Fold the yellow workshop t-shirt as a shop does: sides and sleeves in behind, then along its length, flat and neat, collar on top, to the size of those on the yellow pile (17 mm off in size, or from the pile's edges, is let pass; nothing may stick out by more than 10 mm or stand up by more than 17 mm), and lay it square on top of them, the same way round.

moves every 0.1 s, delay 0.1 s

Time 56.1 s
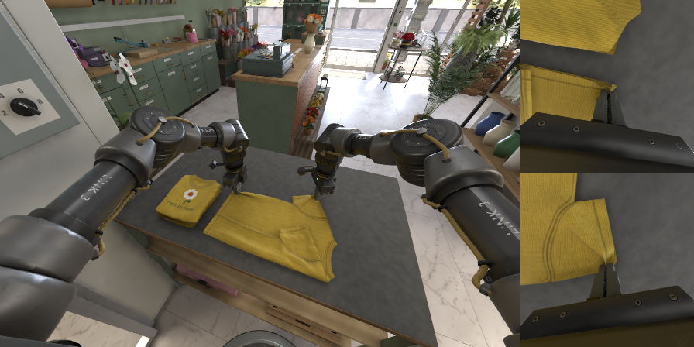C543 R558650375500600500488500599002e579554324 L476650383500600500540500592004e444554337

hold
R500503501
L500503501
R500504501
hold
hold
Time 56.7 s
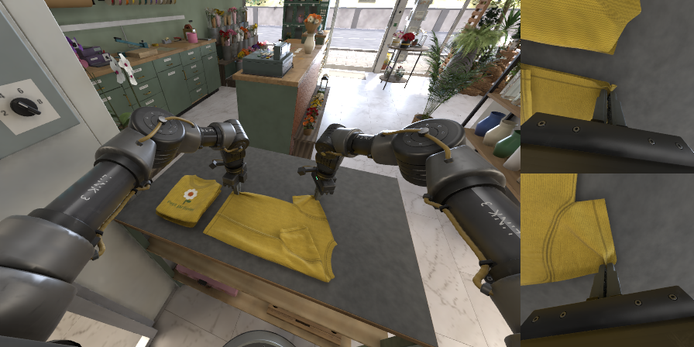C543 R558650375500600500488500599002e580553323 L476650383500600500540500592004e444554337

hold
R500503501 L500504502
hold
hold
R500504501
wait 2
R500498501500501500500 L500501501501500499500
R500493500501503499500 L500499501
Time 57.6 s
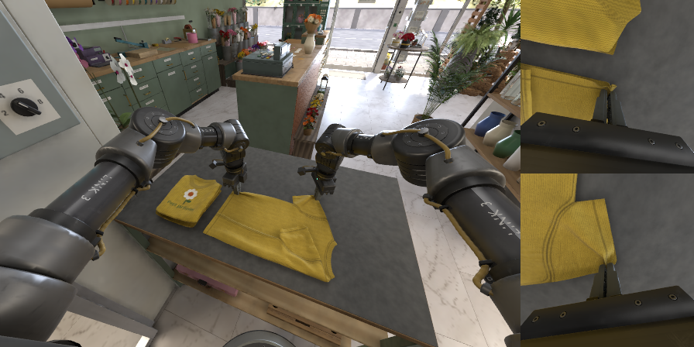C542 R558650375500600500488500599002e580554324 L476650384500600500540500592004e444554338

R499489500501504499500 L500498501502500499500
R499487498501504499500 L500497500
R499486497502504500500 L500496499502500499500
R499486496502505500500 L500496499502500499500
R498486496502506500500 L500497499502500499500
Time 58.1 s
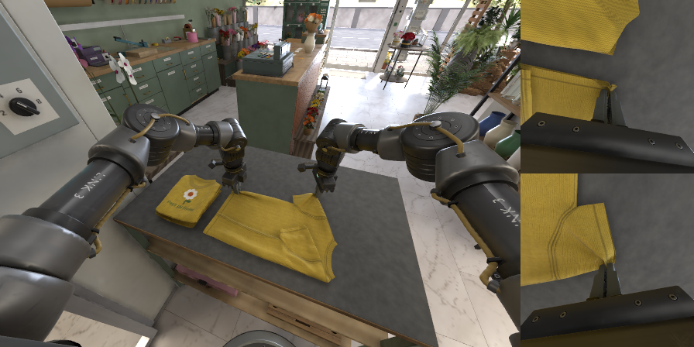C543 R558645374501600502494498600002e582549322 L476649383501600502540498592004e441552337

R497486494501506499500 L500497499502500499500
R497485493502506499500 L499497498502500499500
R496484492502506499500 L499496498502500499500
R496484490502506499500 L499496497502500499500
R495484489502506499500 L499495498503500499500
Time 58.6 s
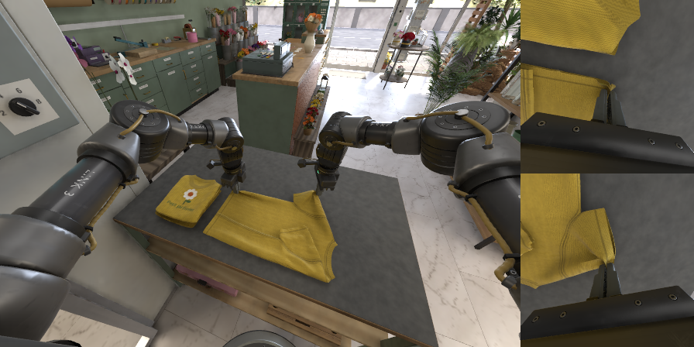C543 R557638371503600505504494600002e587544321 L475647382503600506539494592004e436550337

R495485487502507499500 L499496497503500499500
R494485485502507499500 L498496497503500499500
R493485484502508499500 L498497496502500499500
R493487482502508499500 L498497497503500499500
R492488481502508499500 L499497496503500498500
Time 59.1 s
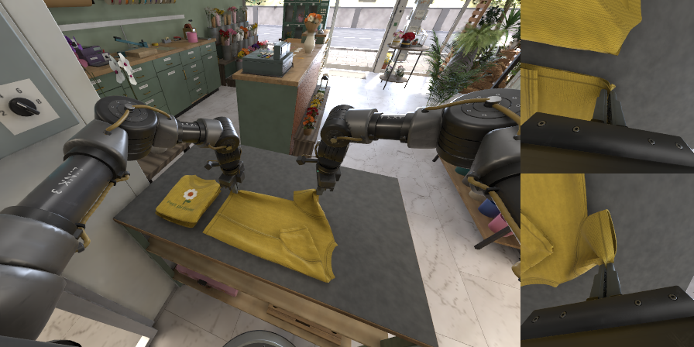C543 R554631365505599509515490598002e591538319 L475645381504599510539489591004e431548337

R492489480503507499500e502487497 L499497496503500498500
R490490478503508499500e498482497 L498497495503500499500
R490492476503508499500e498484497 L497497495503500499500
R489494476502508499500e498489498 L498498495503500499500
R490496476502508499500e494489499 L497498496503500498500
